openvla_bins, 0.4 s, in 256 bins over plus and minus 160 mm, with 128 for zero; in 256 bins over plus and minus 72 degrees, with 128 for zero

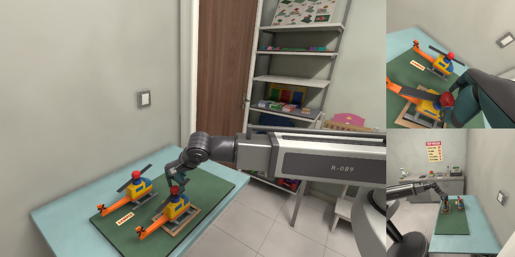R -65 211 708, 1 93 37, -65 -28 70, 22, tips 15 19 122, 15 76 123, 6 35 86, -8 31 75, -18 31 66. Base. Camera 613, 2 -93 -37

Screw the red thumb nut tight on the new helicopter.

128 128 128 129 52 98 59 128 128 128 128 128 128 128 129 129 128 128 129 128 129 131 128 128 128
